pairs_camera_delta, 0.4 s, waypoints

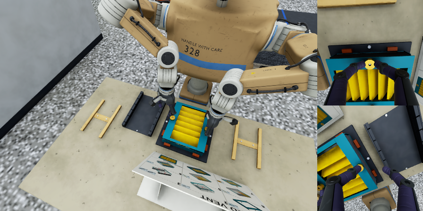R 33 23 745, 1 57 82, -61 -64 46, 49, tips 0 -29 146, 0 37 147. L 229 110 734, 1 56 83, -37 77 -52, 17, tips 0 17 144, 0 -17 145. Base. Camera 740, -1 -57 -82

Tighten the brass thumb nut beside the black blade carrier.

R: position x=-10 y=-5 z=-1 rotation rx=+0.4 ry=-0.3 rz=+0.0 grip=-12 thumb thumb_x=+0 thumb_y=+1 thumb_z=+0 index index_x=+0 index_y=-10 index_z=-1 | L: position x=+0 y=-1 z=-1 rotation rx=+0.1 ry=+17.8 rz=+26.5 grip=-15 thumb thumb_x=+0 thumb_y=-28 thumb_z=-16 index index_x=+0 index_y=+41 index_z=-26 | base forward=+0 left=+0 turn_left=+0.0
